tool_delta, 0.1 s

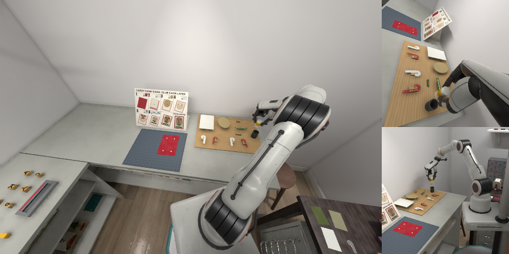R 458 600 617, -2 100 0, -74 -1 67, 13, tips 22 42 176, 22 88 178, 9 64 89, -14 61 79, -31 59 72. Base. Camera 1566, 0 72 69, 100 0 0

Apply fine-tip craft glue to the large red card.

R483489527501498502487t501510498i501491498m500500500r500500500l501500500 B500500500
